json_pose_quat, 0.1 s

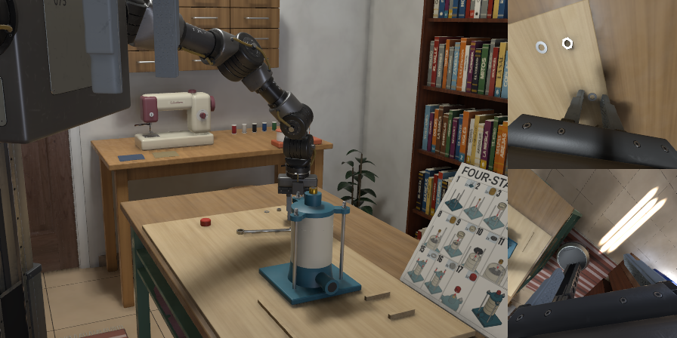R 425 -435 536, 0 0 -100, 0 -100 0, 110. L 405 658 24, 0 0 -100, 99 16 0, 30. Base. Camera 622 -880 579, -21 94 -26, 98 22 0
{"right": {"position": [0.425, -0.435, 0.536], "rotation": [0.000, -1.000, 0.000, 0.000], "gripper": 0.110}, "left": {"position": [0.405, 0.658, 0.024], "rotation": [0.000, 0.648, 0.762, 0.000], "gripper": 0.030}, "base": [0.000, 0.000, 0.000]}

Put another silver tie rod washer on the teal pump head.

{"right": {"position": [0.425, -0.435, 0.537]}, "left": {"position": [0.405, 0.658, 0.022], "rotation": [0.000, 0.648, 0.762, -0.001], "gripper": 0.013}}
